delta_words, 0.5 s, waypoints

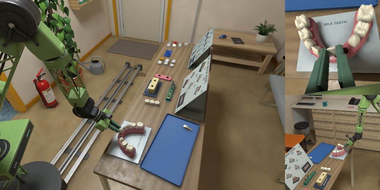R -124 818 598, 71 70 -8, -15 3 -99, 15. Base. Camera 913, 0 68 74, 100 0 0

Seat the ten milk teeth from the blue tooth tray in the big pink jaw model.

R left 1 down 18 tipaway 0 close 15 B500500500
